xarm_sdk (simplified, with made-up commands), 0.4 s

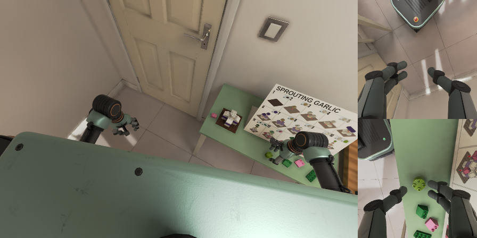R 352 -443 790, 0 0 -100, 95 -31 0, 42, tips 0 -30 145, 12 29 146, -12 29 146. L 317 309 868, 0 0 -100, -67 74 0, 42, tips 0 30 146, 12 -29 147, -12 -28 146. Base. Camera 112 11 1531, 43 8 -90, 19 -98 0
right.set_servo_cartesian([352.4, -443.3, 789.6, -179.8, 0.2, 72.0])
right.set_gripper_position(282)
right.move_thumb(0.0, -29.7, 145.3)
right.move_index(11.5, 28.9, 146.0)
right.move_middle(-11.5, 29.4, 146.2)
left.set_servo_cartesian([317.2, 308.5, 867.6, 180.0, 0.1, -138.1])
left.set_gripper_position(280)
left.move_thumb(0.0, 29.9, 145.7)
left.move_index(11.5, -29.0, 146.6)
left.move_middle(-11.5, -28.5, 146.1)
base.move(0.0, 0.0, 0.0)

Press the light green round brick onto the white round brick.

right.set_servo_cartesian([353.2, -444.0, 765.5, -179.9, 0.2, 72.2])
right.set_gripper_position(285)
right.move_index(11.5, 29.0, 146.0)
right.move_middle(-11.5, 30.1, 146.1)
left.move_thumb(0.0, 29.3, 145.8)
left.move_index(11.5, -29.4, 146.6)
left.move_middle(-11.5, -28.6, 146.0)
base.move(-0.1, 0.1, 0.0)
